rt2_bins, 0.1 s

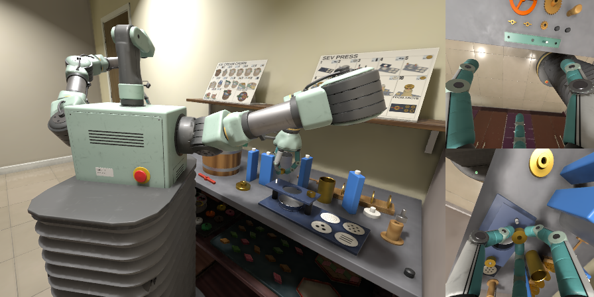R 182 -470 934, 12 6 -99, 80 -60 6, 22, tips 0 -19 146, 15 9 146, -17 10 146. L 559 291 1095, 0 0 -100, 0 -100 0, 142, tips 0 82 147, 71 -41 147, -71 -41 147. Base. Camera -539 -323 1213, 95 10 -28, 11 -99 4

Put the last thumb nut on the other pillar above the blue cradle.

0 128 131 123 127 130 128 242 128 128 128 128 128 128 128 128 128 128 128 128 128 128 128 0 128 128 128 128 128 128 128 128 128 128 128 128
